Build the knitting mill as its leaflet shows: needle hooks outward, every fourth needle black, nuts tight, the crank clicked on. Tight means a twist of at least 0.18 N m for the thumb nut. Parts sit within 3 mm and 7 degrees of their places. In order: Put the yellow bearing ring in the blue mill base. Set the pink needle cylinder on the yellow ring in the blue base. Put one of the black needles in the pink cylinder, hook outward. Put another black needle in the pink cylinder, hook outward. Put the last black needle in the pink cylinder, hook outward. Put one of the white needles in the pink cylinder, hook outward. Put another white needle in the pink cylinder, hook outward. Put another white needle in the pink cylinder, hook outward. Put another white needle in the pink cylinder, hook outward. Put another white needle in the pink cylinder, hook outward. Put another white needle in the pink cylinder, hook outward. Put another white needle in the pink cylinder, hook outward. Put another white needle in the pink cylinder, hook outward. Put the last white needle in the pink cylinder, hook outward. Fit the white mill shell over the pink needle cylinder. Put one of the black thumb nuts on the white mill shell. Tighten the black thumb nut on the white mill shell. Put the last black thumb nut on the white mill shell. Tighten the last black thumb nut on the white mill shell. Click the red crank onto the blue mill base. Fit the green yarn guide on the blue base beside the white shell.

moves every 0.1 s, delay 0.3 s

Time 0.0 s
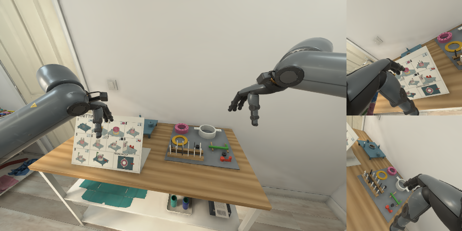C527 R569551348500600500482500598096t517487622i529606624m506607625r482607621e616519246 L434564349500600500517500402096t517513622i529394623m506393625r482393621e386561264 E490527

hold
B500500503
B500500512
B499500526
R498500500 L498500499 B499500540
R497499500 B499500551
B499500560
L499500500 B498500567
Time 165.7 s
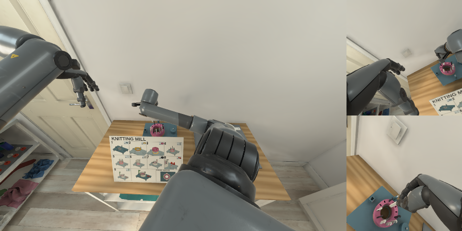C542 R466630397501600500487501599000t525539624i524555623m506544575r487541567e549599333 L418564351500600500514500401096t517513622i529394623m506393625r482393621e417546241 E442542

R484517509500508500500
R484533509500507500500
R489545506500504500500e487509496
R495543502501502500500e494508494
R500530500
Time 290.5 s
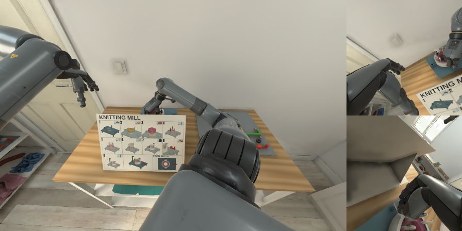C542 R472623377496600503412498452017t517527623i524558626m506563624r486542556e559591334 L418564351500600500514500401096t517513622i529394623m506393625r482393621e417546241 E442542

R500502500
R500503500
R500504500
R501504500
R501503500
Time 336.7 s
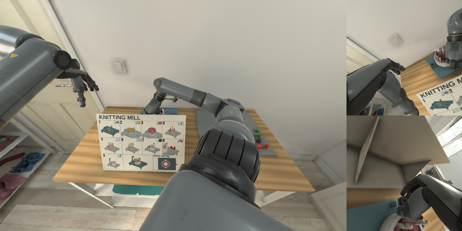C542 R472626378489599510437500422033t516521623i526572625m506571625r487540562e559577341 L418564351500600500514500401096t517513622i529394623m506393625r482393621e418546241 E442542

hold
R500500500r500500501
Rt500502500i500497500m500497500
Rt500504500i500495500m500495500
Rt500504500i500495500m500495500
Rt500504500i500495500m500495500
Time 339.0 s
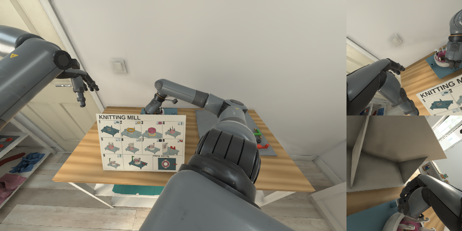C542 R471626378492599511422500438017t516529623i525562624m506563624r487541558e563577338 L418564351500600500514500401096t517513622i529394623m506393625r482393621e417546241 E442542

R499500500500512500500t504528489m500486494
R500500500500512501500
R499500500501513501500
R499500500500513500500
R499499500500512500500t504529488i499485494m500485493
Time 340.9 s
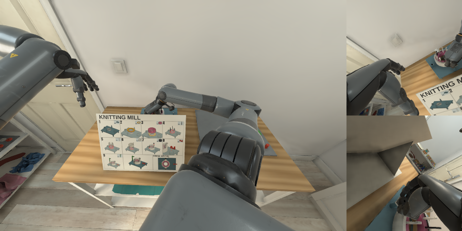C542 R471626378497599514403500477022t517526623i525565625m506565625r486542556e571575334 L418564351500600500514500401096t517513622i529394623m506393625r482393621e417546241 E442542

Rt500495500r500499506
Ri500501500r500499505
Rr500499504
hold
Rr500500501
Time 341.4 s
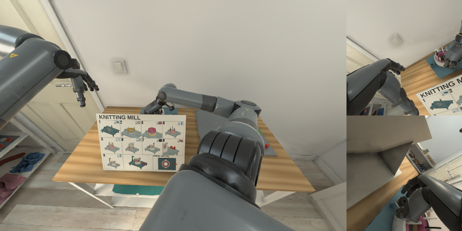C542 R471626378497599514403500477042t517517623i526576625m506576625r487541564e571575334 L418564351500600500514500401096t517513622i529394623m506393625r482393621e417546241 E442542

R500500500501498500500r500500501
R501500500501486500500
R500499500500475500500
R495499505499481500500
R491499508
R490500501500499499500
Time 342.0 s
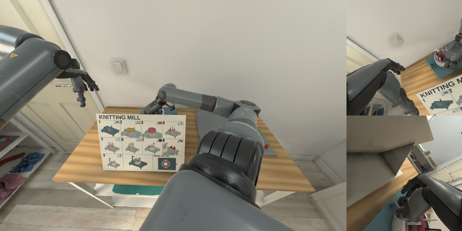C542 R471626378495599514407500464042t517517623i526576625m506576625r487540567e568575336 L418564351500600500514500401096t517513622i529394623m506393625r482393621e417546241 E442542

R492500491
R498499486
R504499485e511494495
R501500483t503505500
R495499483t503506500
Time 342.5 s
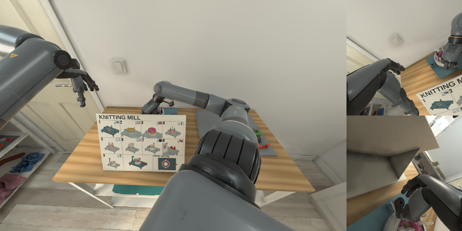C542 R468626378494599513412501453045t515515624i526576625m506576625r487540567e565576338 L418564351500600500514500401096t517513622i529394623m506393625r482393621e418546241 E442542

R497499484t503507500
R504500489t502509500
R512500503t500505500
R515500518t499500500
R504500526t499498500
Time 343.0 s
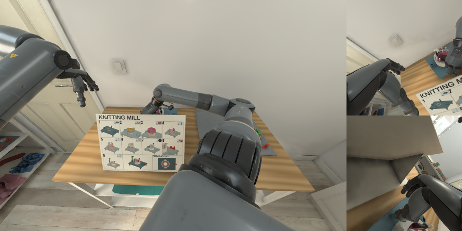C542 R468626370494599513412501453042t518517624i526576625m506576625r487540567e569574336 L418564351500600500514500401096t517513622i529394623m506393625r482393621e417546241 E442542

R491499526
R489499517
hold
hold
hold
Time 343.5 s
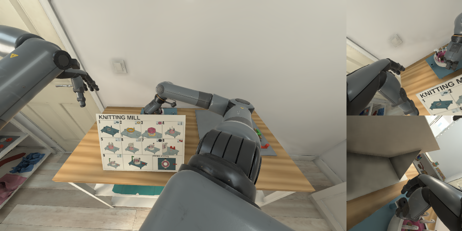C542 R469626381494599512412500453041t517518624i526576625m506576625r487540567e564575338 L418564351500600500514500401096t517513622i529394623m506393625r482393621e418546241 E442542

hold
hold
hold
hold
hold
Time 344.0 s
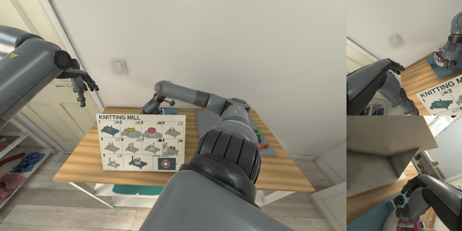C542 R469626381494599513412501453041t517518624i526576625m506576625r487540567e564575339 L418564351500600500514500401096t517513622i529394623m506393625r482393621e417546241 E442542

R505500495500500501500t500503500i500497500m500496500
R509501492500498501500t500505499i500498500m500497499
R507501493500489500500t501519496i499491498m500491497r500500498
R503500497500479500500t500501500i500499500m500499500r500501500
R501500500500474500500t501511498i499493499m500494499r500500499
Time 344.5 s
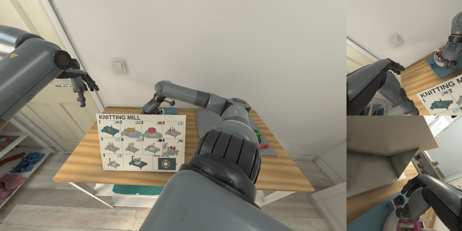C542 R470626379493599513412500452038t517519624i526574625m506574625r487540567e566575337 L418564351500600500514500401096t517513622i529394623m506393625r482393621e417546241 E442542

R500501500500475500500t499494501i500502501m500502501r500500501
R500500499500485500500
Rt498493501
R500500499500499499500i500501500
Rt500499500
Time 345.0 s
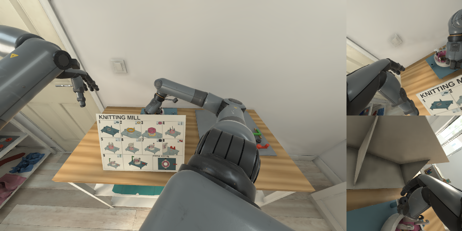C542 R472627378488599509436500423027t518526623i526569624m506569624r487540566e559577340 L418564351500600500514500401096t517513622i529394623m506393625r482393621e417546241 E442542

hold
Rt500501500
Rt500503500i500498500m500498500
Rt500505500i500496500m500496500
Ri500496500
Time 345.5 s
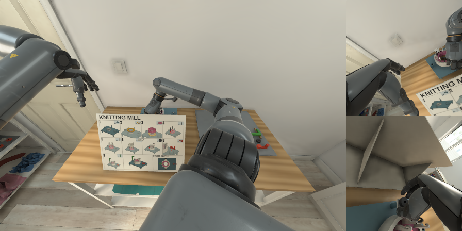C542 R472627378489599509437500422033t517522623i526571625m506571624r487540567e559577341 L418564351500600500514500401096t517513622i529394623m506393625r482393621e417546241 E442542

Rt500501500i500495500m500496500
Rt500499500i500496500m500496500
Ri500495500m500496500
Rt500499500i500495500m500496500
Ri500495500m500496500
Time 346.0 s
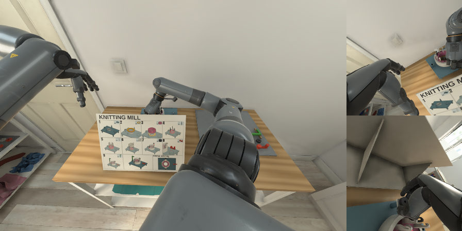C542 R472627378489599509437500422025t517525624i525566625m506567624r487540567e558577341 L418564351500600500514500401096t517513622i529394623m506393625r482393621e417546241 E442542

Ri500499500m500496500
Rt501507499i500497499m500498499
Rt502519495i499491497m500493497r500500498
Rt503530490i499485495m500488494r500500497
Rt503532488i499483493m500485493
Rt503529490i499483494r500500497
R499499500500501500500t502522493i499487495m500488495r500500497
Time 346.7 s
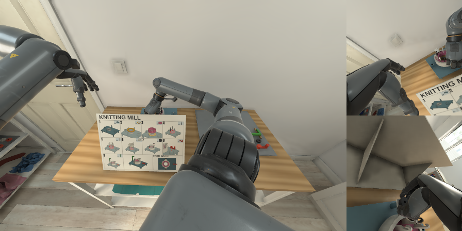C542 R472627378489599509437500422018t517526623i525561625m506562624r487540566e559577341 L418564351500600500514500401096t517513622i529394623m506393625r482393621e417546241 E442542

R499499500500505500500i499488496m500489495
R499500500500510500500t502524492i499487495m500488495r500500497e508496497
R499500500500512500500t503527490i499486494m500487494
R499499500500512501500t504530489i499484494m500485493r500501497
R499499501500513501500t505532488
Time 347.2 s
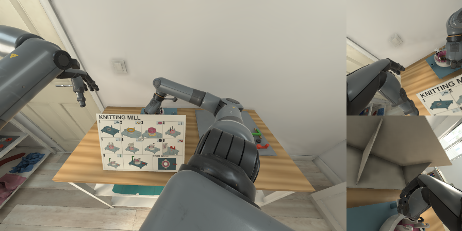C542 R472627378490599509433500426017t516527623i525560624m506561624r487540561e560576340 L418564351500600500514500401096t517513622i529394623m506393625r482393621e417546241 E442542

R499500501500513500500t504529490i499486495m500486494r500501498
R499500501500512500500t505532488i499484494m500484493r500501498
R499500501500512500500m500484492r500501499
R499500501500513500500r500501499
R499500501500513500500
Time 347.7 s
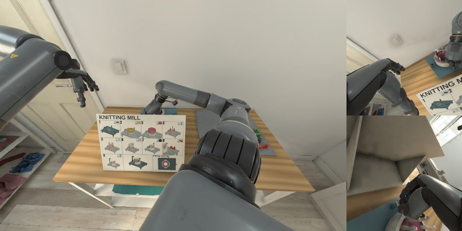C542 R471627378492599511418500443017t516527623i525560624m506562624r487542557e565575338 L418564351500600500514500401096t517513622i529394623m506393625r482393621e417546241 E442542

R499500501500512500500e509494496
R499500501501512500500
R500500501501513500500
R500500501500512500500
R500500501500507500500
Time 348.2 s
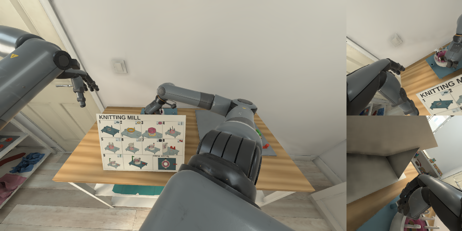C542 R471627378495599513407500463016t516528623i525559625m506561624r486543556e570573336 L418564351500600500514500401096t517513622i529394623m506393625r482393621e417546241 E442542

Rt505529489i499486494m500485493
Rt505530489i499485494
Rt506532487i499484493m500484492
Rt504525492i499488496m500488495
R501500501500496500500t501509498i500496499m500496499
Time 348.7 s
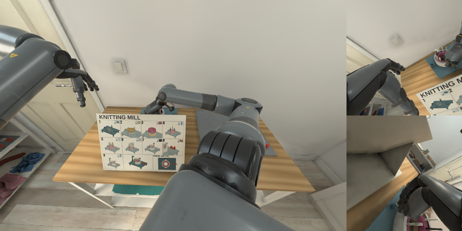C542 R471627378496599514403500476016t516527623i525559624m506562624r486543556e572572335 L418564351500600500514500401096t517513622i529394623m506393625r482393621e417546241 E442542

R501500501500492500500t500499500i500501500m500501500
R501500501500489500500t500499500i500501500
R501500501500486500500t499498499i500501499m500501499
R501500501500479500500t499498500i500501500m500502500
R501500500500471499500t499495500i501506500m500506500r500499502
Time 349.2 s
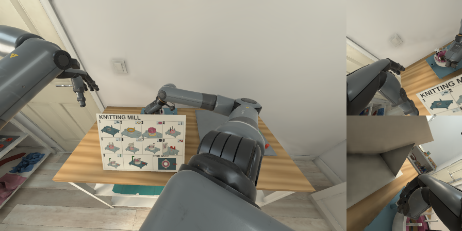C542 R471626378495599513405499469020t516526624i525562625m506563625r486543556e570573335 L418564351500600500514500401096t517513622i529394623m506393625r482393621e417546241 E442542

R501500500500468499500t501496500i501509499m500508500r500499505
R501500500500470500500t501498500i501508499m500506500r500497506
R500500500500482500500t501501500i500504500r500498506
R500500499500494500500r500499505
R501499499500499500500i500499500r500500504
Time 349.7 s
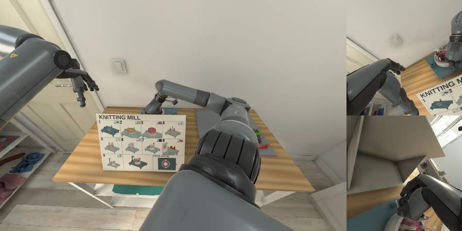C542 R472627378490599510429500430032t516521623i526570624m506570624r487541559e560576341 L418564351500600500514500401096t517513622i529394623m506393625r482393621e417546241 E442542

Ri500499500
hold
hold
hold
hold
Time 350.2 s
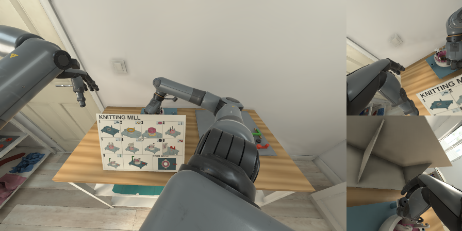C542 R472626378489599509437500422032t517522623i526571625m506572625r487540566e559576341 L418564351500600500514500401096t517513622i529394623m506393625r482393621e417546241 E442542

Rt500504500i500495500m500495500
hold
Rt500504500i500495500m500495500
Rt500504500i500495500m500495500
Rt500499500i500495500m500495500
Ri500495500m500495500
Ri500495500m500499500
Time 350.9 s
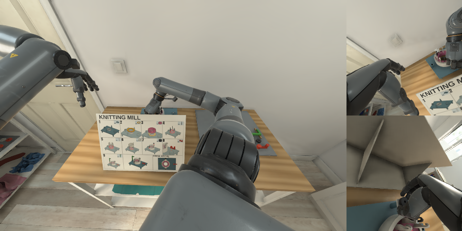C542 R472626378489599509437500422023t517526623i525565625m506566625r487540566e559576341 L418564351500600500514500401096t517513622i529394623m506393625r482393621e417546241 E442542

Ri499495500
Rt501507499i500497499m500496498
Rt502519495i499492496m500490496r500501498
Rt502525493i499489495m500488495r500500497
R500500500t502522493
Rt502522493i499488496m500488495r500500497
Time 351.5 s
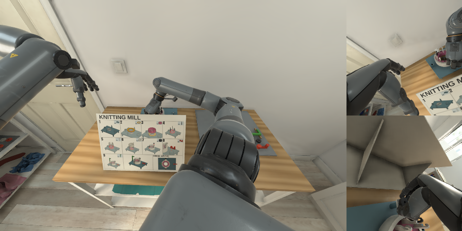C542 R472626378489599509437500422017t517527623i525560624m506562624r487540565e559576341 L418564351500600500514500401096t517513622i529394623m506393625r482393621e417546241 E442542

Rr500500497
R499500500500503500500
R499500500500508500500r500500497
R499500500500511500500t502524492m500487494
R500500500500512500500t503525491i499487495m500486494r500501497e510495496
R500500500500513500500
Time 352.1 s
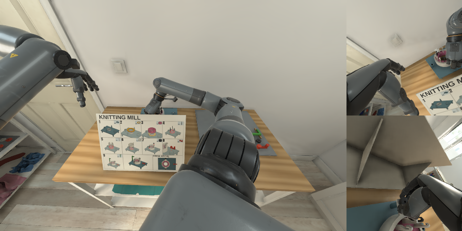C542 R471627378489599510431500427016t517528623i525560624m506562624r487540560e560576341 L418564351500600500514500401096t517513622i529394623m506393625r482393621e417546241 E442542

R499500500500513500500
R499500500500512500500t503526491i499486495r500501499
R499500500500512500500
R500500500500512500500r500501499
R500500500500512500500r500501499
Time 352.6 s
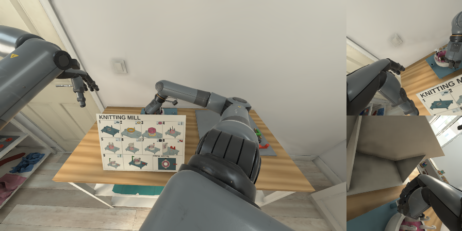C542 R471627378492599512418500443016t517528623i525560624m506562624r487541557e565574338 L418564351500600500514500401096t517513622i529394623m506393625r482393621e417546241 E442542

R500500500500513500500t503528489m500485493
R499500500500513501500
R499500500500512501500
R500500500500512500500e507493497
R500500500500510500500t503529489i499485494m500484493
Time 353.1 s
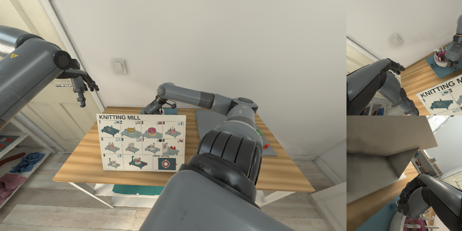C542 R471627378495599513407500464016t517528623i525560624m506562625r486543556e570573336 L418564351500600500514500401096t517513622i529394623m506393625r482393621e417546241 E442542

Rt503530488i499484493m500483492
R500500500
hold
hold
Rt502516495i499492497m500491496
